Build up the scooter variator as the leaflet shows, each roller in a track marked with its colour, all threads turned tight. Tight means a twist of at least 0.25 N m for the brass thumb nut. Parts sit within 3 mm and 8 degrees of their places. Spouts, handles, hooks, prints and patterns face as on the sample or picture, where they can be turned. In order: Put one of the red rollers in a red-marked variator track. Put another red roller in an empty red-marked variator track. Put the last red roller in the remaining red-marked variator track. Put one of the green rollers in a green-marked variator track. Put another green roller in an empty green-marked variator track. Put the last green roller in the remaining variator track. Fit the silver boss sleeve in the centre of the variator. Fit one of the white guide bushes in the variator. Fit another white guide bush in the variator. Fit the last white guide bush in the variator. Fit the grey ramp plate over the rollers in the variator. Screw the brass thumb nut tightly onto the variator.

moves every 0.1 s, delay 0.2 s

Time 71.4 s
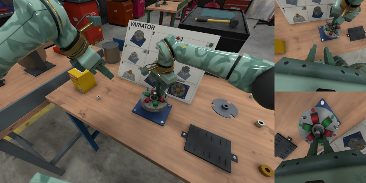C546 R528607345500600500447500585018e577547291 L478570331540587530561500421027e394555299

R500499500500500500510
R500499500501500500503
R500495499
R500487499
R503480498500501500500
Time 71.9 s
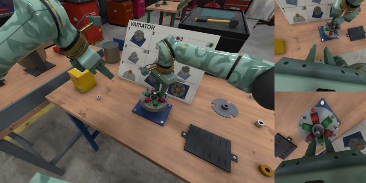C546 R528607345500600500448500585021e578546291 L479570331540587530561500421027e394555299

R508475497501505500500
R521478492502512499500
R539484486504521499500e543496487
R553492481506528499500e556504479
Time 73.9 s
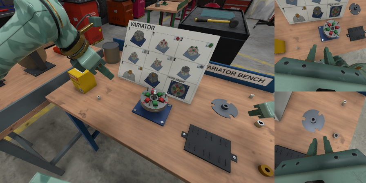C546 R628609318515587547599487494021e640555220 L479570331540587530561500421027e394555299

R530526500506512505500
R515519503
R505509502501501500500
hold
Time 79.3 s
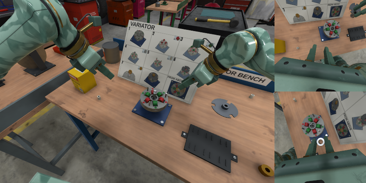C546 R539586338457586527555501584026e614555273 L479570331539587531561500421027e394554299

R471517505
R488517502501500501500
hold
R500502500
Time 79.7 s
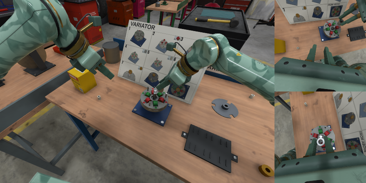C546 R524592340452584525547500588026e605560279 L479570331540587530561500421027e394554299

hold
hold
hold
hold
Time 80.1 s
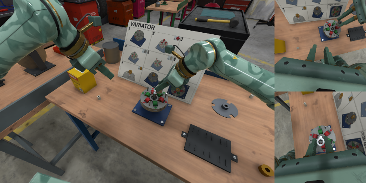C546 R524593340452584526547500588026e605560279 L479569331540587530561500421027e394555299

hold
R494500503
R488501507
R489504506
R494507503
R499507500
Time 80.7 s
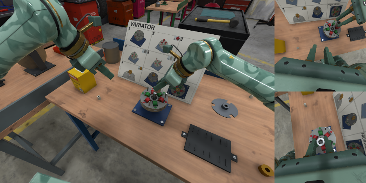C546 R521593342452584525547500588026e601560281 L478570331539587531561500421027e394555299

R500506499
hold
R500501500
hold
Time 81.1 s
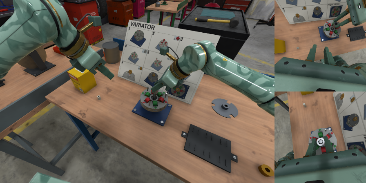C546 R520596343452584526547500588026e601562280 L478569331540587531561500421027e394555299

hold
R500506499
R500513499
R501517500
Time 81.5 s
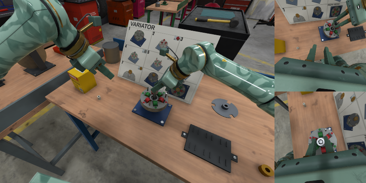C546 R520596343452584526547500588026e601562280 L479569331540587530561500421027e394555299

R501517500
R501516500
R501514500
R501511500
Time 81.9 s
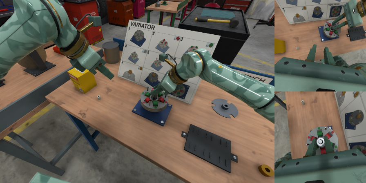C546 R520603343452584525547501588026e601566279 L479569331540587531561500421027e394555299

R501508500
R501504500
hold
R501500500
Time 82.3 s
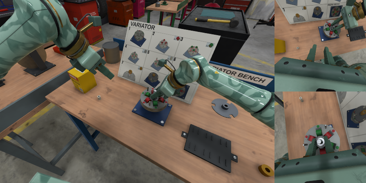C546 R520608343452584525547500588026e600568279 L479569331540587531561500421027e394555299

hold
R501500500500500500510
R501500500500500500503
R501498500
R500489499
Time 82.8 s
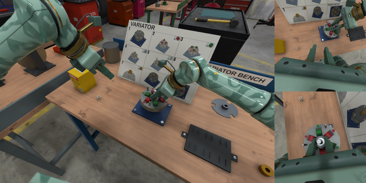C546 R521608343452584525547500588029e600568279 L479569331540587530561500421027e394555299

R500479498
R505473495
R513475489500501499500
R528481478500503499500
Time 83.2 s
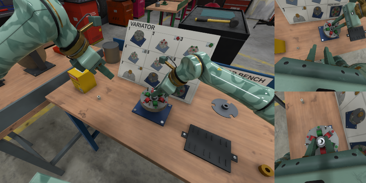C546 R521601342452584526547500588029e602564279 L479569331540587530561500421027e394555299

R541488468499503499500
R550495462498504499500
R551499460498504499500
R551502460498504499500
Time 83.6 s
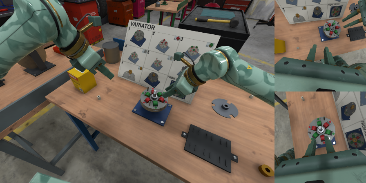C546 R537595331454585527552500586029e617561269 L478569331540587530561500421027e394555299

R552503460498504499500
R553504459498505499500
R553505459499505499500
R552507460499505498500
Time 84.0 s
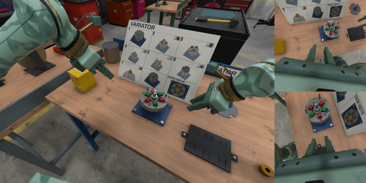C546 R559596315457586529557501582029e633559247 L478569331540587530561500421027e394555299

R552507461498505498500
R552508461498505499500
R553508461499505499500
R552510461499506499500
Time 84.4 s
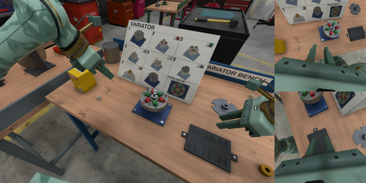C546 R581599299461587531563501578029e641552220 L479570331540587530561500421027e394555299

R552511461499506499500
R552512462499505498500
R552513463499505498500
R552516463499505499500
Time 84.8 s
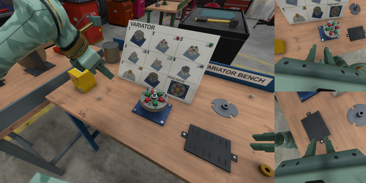C546 R603604283465588533569500573029e639539196 L478569331540587530561500421027e394555299

R551518464499505499500
R548523466500504499500
R543527470500504499500
R530528480
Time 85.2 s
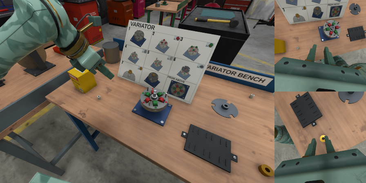C546 R624612268468588534573500568029e634530184 L478569331540587530561500421027e394555299

R516525491499501499500
R505516497
R501506499
R500500500500500499500
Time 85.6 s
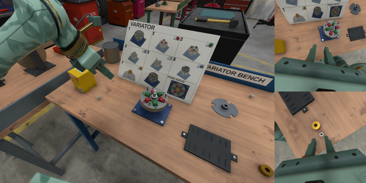C546 R632622263469589534575501566029e635532185 L478569331540587530561500421027e394555299

hold
hold
R499500500
hold
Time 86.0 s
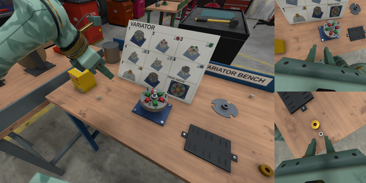C546 R633622263470589534575500566029e635532185 L478569331540587531561500421027e394555299

hold
R497504505500500500497
R494509511
R493513513
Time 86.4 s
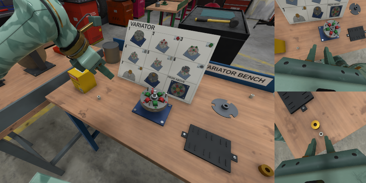C546 R632623264470589534575500566027e635532186 L479569331540587531561500421027e394555299

R494515511
R495513507
R496509504
R498505502
